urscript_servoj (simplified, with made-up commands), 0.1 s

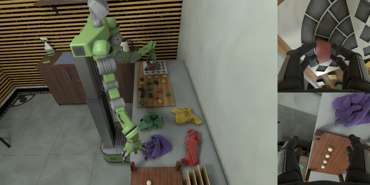R joints 68 -2 55 64 113 157 27, 244 -605 179, 0 0 -100, 96 28 0, 126, tips 18 -74 147, 18 74 147, -18 74 147, -18 -74 147. L joints 46 6 43 49 139 121 -117, 411 532 68, -1 -1 -100, 87 -49 0, 37, tips 18 27 146, 18 -27 146, -18 -27 146, -18 26 146. Torso joints 803. Base. Camera 325 -1084 1129, -4 74 -68, 100 0 -6
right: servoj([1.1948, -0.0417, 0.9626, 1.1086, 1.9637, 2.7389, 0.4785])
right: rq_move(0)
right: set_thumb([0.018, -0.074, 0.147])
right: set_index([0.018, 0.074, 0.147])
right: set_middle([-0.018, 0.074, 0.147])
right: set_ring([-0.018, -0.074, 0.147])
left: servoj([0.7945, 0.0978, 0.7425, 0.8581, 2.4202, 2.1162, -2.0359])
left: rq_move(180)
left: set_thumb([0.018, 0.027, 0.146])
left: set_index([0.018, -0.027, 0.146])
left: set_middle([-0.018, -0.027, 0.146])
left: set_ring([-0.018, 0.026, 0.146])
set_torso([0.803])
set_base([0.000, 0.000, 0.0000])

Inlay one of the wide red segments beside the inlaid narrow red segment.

right: servoj([1.1947, -0.0404, 0.9603, 1.1092, 1.9645, 2.7372, 0.4798])
left: servoj([0.8104, 0.1223, 0.7196, 0.8382, 2.4324, 2.0873, -2.0534])
left: rq_move(210)
left: set_thumb([0.018, 0.019, 0.144])
left: set_index([0.018, -0.014, 0.143])
left: set_middle([-0.018, -0.014, 0.143])
left: set_ring([-0.018, 0.014, 0.143])
set_base([0.000, 0.000, -0.0001])
